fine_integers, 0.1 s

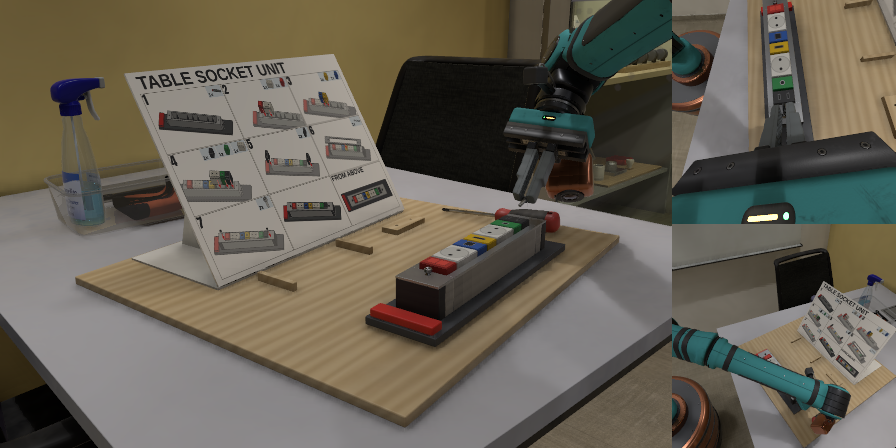R 769 -120 103, -36 61 -71, 82 56 6, 8. Camera 61 414 335, 90 -32 -30, -35 -94 -3
76920,-11995,10271,-11080,-21636,-5341,781

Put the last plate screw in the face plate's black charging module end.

76774,-11976,10972,-7332,-24022,-7058,0
